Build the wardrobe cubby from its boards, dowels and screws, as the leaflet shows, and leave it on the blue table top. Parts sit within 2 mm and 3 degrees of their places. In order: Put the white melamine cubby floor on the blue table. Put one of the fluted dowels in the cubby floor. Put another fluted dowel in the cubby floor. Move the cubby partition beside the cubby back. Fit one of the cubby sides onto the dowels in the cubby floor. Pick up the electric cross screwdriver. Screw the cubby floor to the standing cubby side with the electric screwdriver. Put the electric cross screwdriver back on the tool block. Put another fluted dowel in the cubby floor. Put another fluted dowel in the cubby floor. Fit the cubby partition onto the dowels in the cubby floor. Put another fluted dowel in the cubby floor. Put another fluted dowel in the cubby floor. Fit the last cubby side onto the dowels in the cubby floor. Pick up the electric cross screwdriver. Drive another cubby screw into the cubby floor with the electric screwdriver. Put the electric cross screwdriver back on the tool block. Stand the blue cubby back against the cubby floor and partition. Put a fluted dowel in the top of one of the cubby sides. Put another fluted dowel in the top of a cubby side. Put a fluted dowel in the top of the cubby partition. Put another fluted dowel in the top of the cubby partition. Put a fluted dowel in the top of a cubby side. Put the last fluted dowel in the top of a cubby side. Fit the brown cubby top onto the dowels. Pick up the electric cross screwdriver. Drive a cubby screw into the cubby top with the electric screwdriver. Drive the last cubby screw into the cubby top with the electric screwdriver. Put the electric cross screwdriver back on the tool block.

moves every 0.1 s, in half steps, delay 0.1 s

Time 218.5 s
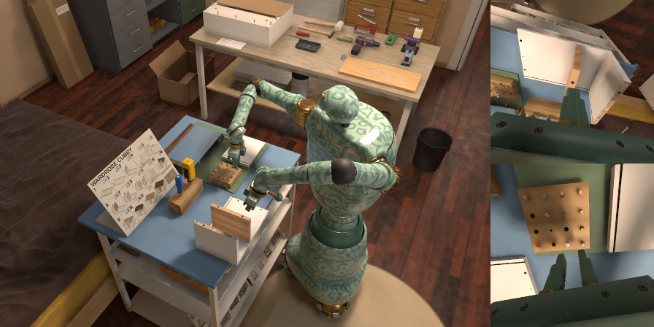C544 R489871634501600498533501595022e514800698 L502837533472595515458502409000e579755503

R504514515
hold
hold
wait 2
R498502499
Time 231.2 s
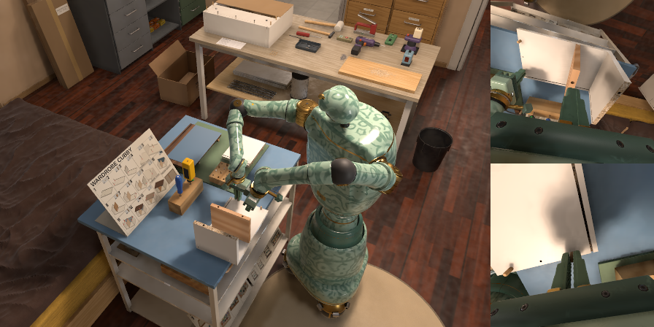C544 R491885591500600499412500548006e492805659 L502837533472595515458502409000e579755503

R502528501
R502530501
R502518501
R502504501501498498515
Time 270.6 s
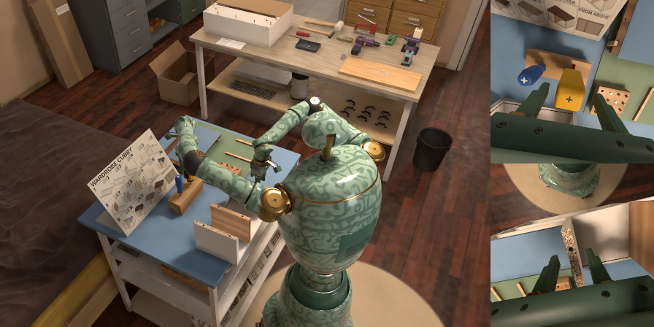C544 R516847579498600499456498410044e571777624 L434846605498600501545499589075e454778536

L500554500
L500546500
L503532499
L503516499
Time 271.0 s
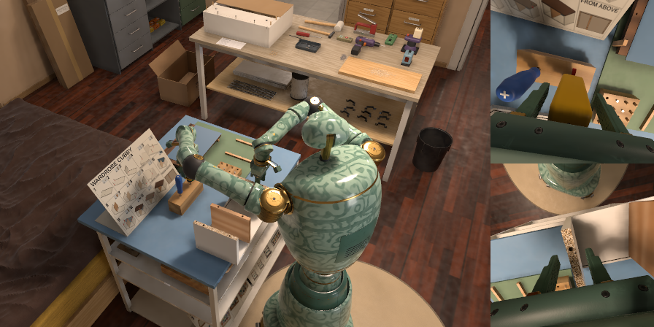C544 R516847579498600499456498410044e571777624 L434857605498600501545500589075e453783537

hold
L500502500
L500502500500500500460
L502502501500500500460
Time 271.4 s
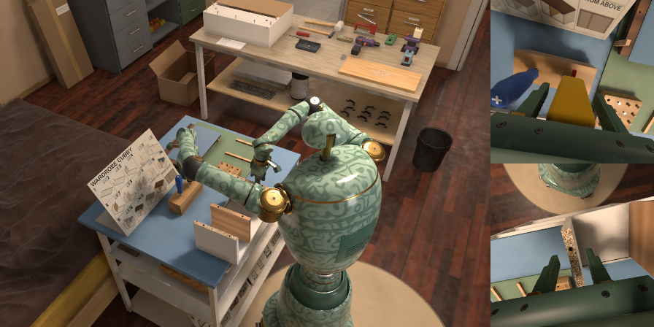C544 R516847579498600499456498410044e571777624 L434858605498600501545500589066e453784537

L503502499500498500460
L501502498500498500460
hold
hold
hold
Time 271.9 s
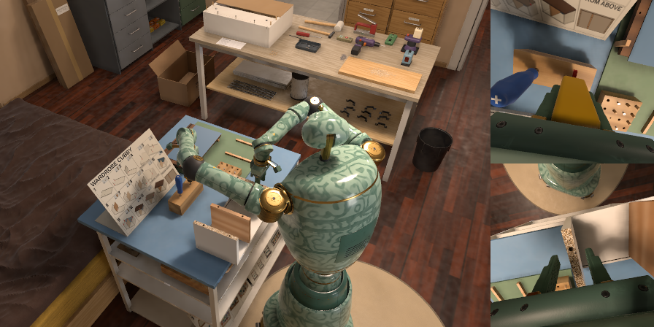C544 R516847579498600499456498410044e571777624 L434858605498600502544499590042e453784537

hold
L501500498
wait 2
L501492498
L501482498
L503462499
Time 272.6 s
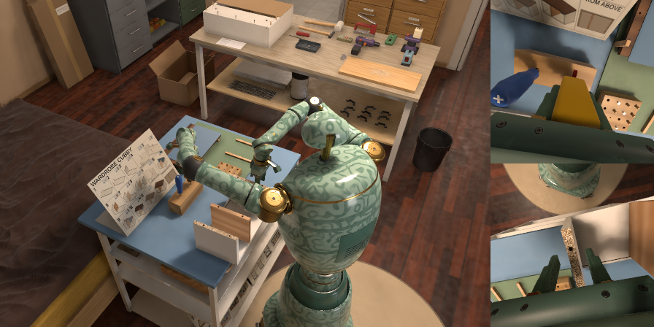C544 R516847579498600499456498410044e571777624 L434856605498600502544499590042e453783537

L503446499
L501438498
L504436500
L519444507
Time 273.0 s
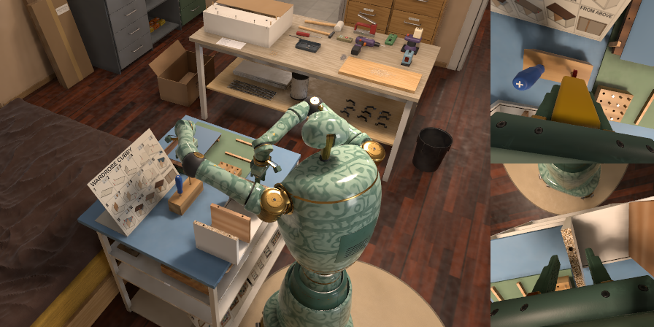C544 R516847579498600499456498410044e571776624 L434845605498600502544499590042e454778536

L540454519
L573474537498502499500
L603492553
L616502559499502497500
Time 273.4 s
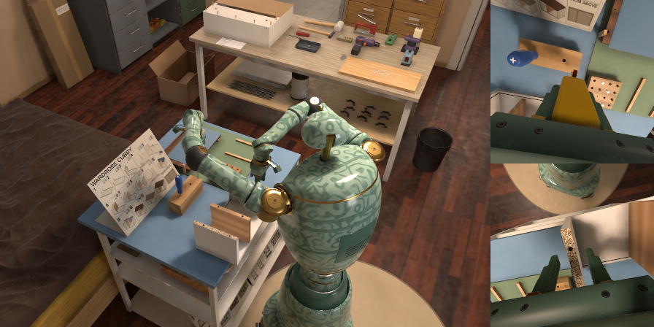C544 R516847579498600499456499410044e571777624 L446837611499600501545500589042e457772538

L618502560
L616502559501502498500e547490560
L614504558499502497500e553494560
L599512548500502496500e545504554
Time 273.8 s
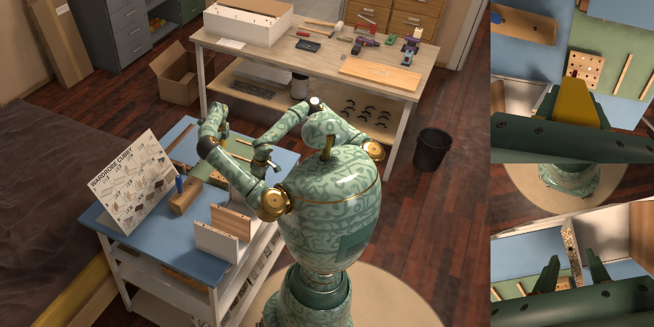C544 R516847579498600499456498410044e571777624 L475838626500600500546500589042e469772555

L575520537e534508540
L540514519e520504523
L514506504e506500505
Le500496500
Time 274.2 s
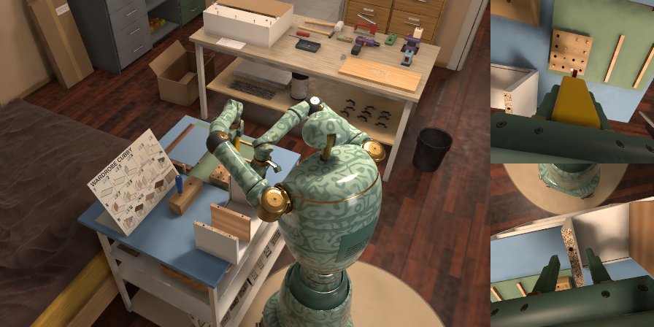C544 R516847579498600499456498410044e571776624 L486841631502600500546500589042e474773561

hold
hold
hold
L502502496501502503500
L504504495501502507500
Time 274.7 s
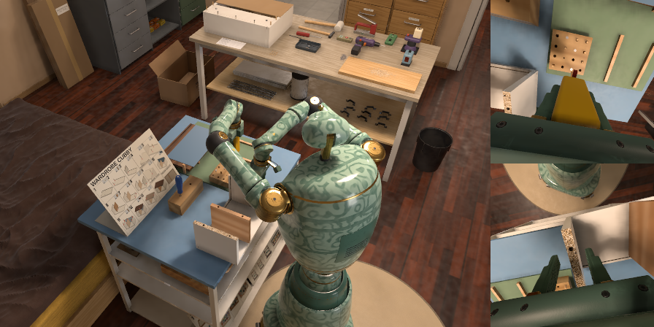C544 R516847579498600499456498410044e571776624 L486841631502600500547499588042e474774561

L504502495502502505500
hold
hold
hold
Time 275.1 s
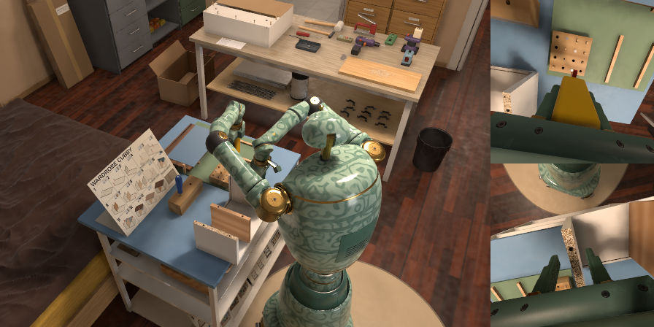C544 R516847579498600499456498410044e571776624 L486841630499600501548500588042e473773560

L503510499
L504522502
L502522501
L501516498
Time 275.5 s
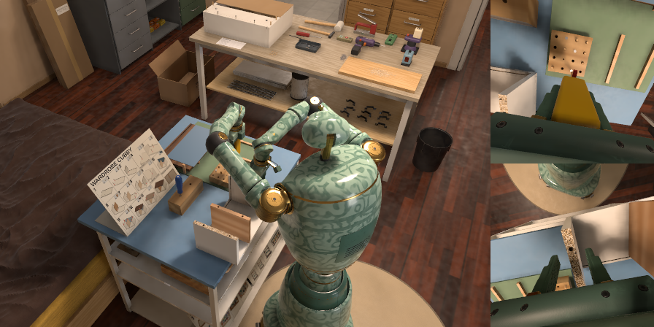C544 R516847579498600499456498410044e571776624 L486844631499600501548500588042e473774561

L501510498
L501508498
L503508499
L503510499
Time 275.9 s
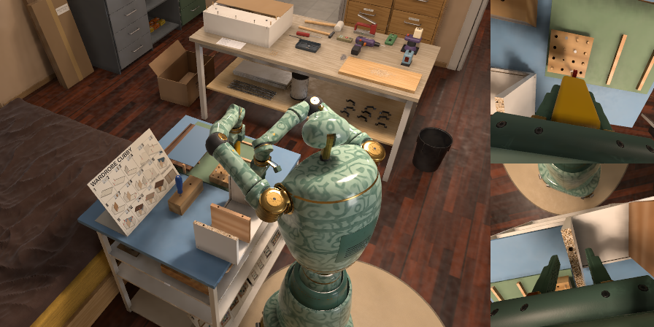C544 R516847579498600499456498410044e571776624 L486846630498600501548500588042e473776561

hold
hold
hold
hold
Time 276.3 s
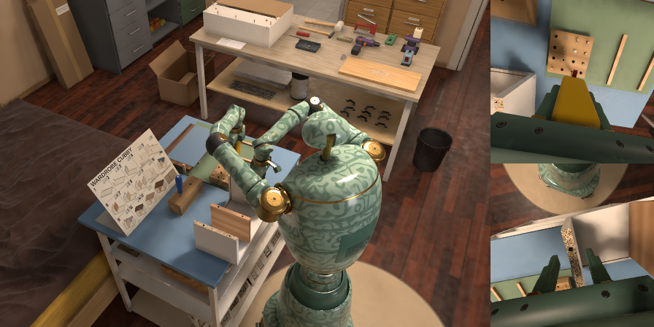C544 R516847579498600499456498410044e571776624 L486847630498600501548500588042e473776561

hold
L501502498
L499500497
L498496499
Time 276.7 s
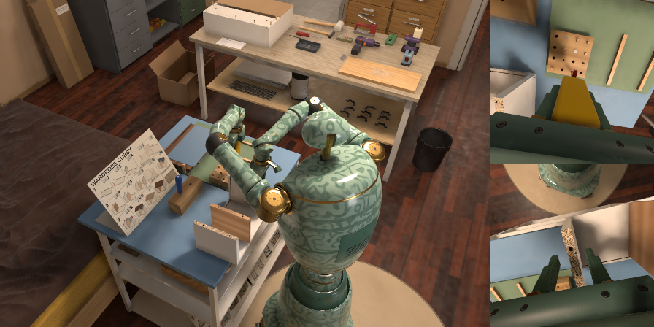C544 R516847579498600499456498410044e571776624 L486847630498600501548500588042e473776561

L499490497
L501482498
L501474498
L501462498
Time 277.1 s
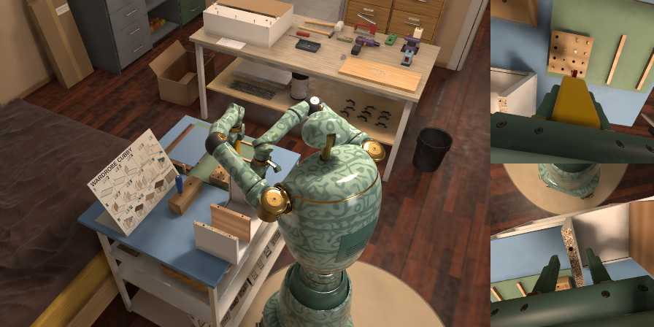C544 R516847579498600499456498410044e571776624 L486844630499600501548500588042e473775560

L503454499
L509454495
L513464491
L510480493
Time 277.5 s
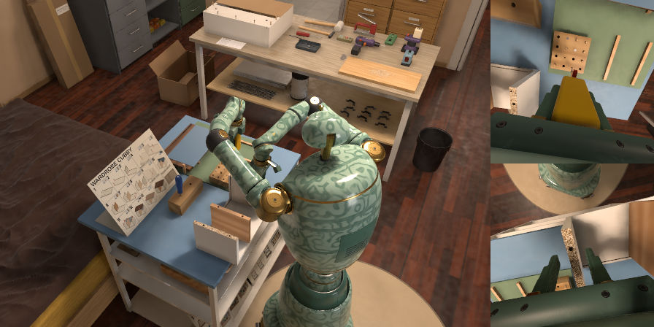C544 R516847579498600499456498410044e571776624 L487835630499600501548500588042e474770559

L504494497
hold
hold
L483452485
